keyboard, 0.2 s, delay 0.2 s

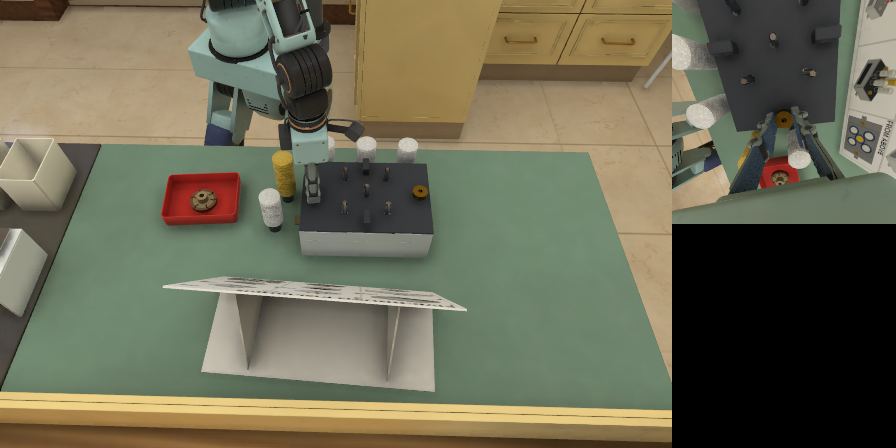R -50 739 583, 0 100 0, 12 0 -99, 27. Camera 858, 0 83 56, 100 0 0

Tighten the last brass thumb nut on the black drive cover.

> z17
